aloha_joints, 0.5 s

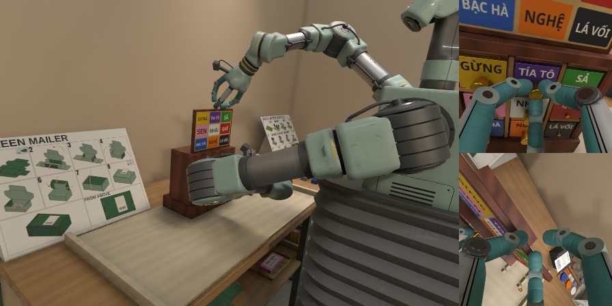R joints 131 12 -118 94 109 -73 163, 614 -27 387, 65 0 -76, 37 -87 32, 22, tips 0 -19 146, 17 9 146, -17 9 147. L joints 67 17 -105 114 13 -118 -90, 567 -3 178, 99 -11 -3, -7 -76 64, 11, tips 0 13 146, 11 -6 146, -13 -7 146. Torso joints 373. Base. Camera 15 739 456, 56 -80 -24, -80 -59 9
[1.166, 0.292, -1.838, 1.992, 0.229, -2.063, -1.574, 0.08, 0.000, 0.013, 0.146, 0.011, -0.006, 0.146, -0.013, -0.007, 0.146, 2.292, 0.203, -2.068, 1.632, 1.900, -1.266, 2.838, 0.15, 0.000, -0.019, 0.146, 0.017, 0.009, 0.146, -0.017, 0.009, 0.147, 0.373, 0.000, 0.000, 0.000]

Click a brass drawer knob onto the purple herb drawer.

[1.180, 0.291, -1.843, 1.971, 0.230, -2.035, -1.574, 0.00, -0.001, 0.002, 0.141, -0.003, 0.002, 0.137, 0.004, 0.003, 0.135, 2.277, 0.199, -2.073, 1.629, 1.895, -1.260, 2.836, 0.23, 0.000, -0.028, 0.149, 0.017, 0.009, 0.146, -0.024, 0.009, 0.149, 0.373, 0.000, 0.000, 0.000]
